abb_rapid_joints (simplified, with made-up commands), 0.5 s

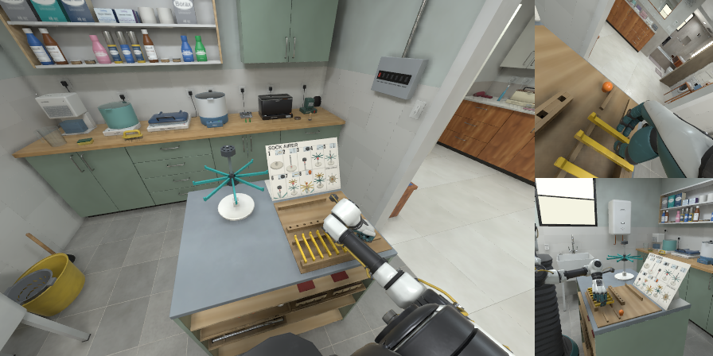R joints -5 44 98 8 -103 102, 310 -560 45, -5 1 -100, -20 -98 0, 14, tips 15 32 125, 23 62 125, 6 61 125, -10 40 66, -21 39 59. Torso joints 455. Base. Camera 68 -43 692, 72 -34 -60, -43 -90 0
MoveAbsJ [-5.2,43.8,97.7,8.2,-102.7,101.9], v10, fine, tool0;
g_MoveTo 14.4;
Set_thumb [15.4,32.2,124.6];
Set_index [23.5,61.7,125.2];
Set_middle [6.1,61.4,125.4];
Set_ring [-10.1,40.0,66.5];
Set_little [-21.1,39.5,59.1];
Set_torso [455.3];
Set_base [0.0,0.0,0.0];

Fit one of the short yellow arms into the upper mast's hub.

MoveAbsJ [-5.5,43.9,97.6,8.3,-102.1,101.6], v10, fine, tool0;
g_MoveTo 0.0;
Set_thumb [15.4,37.3,124.7];
Set_index [23.5,54.7,125.2];
Set_middle [6.1,56.9,125.5];
Set_ring [-10.2,40.1,66.6];
Set_little [-21.7,39.5,59.1];
Set_base [0.0,0.1,0.0];
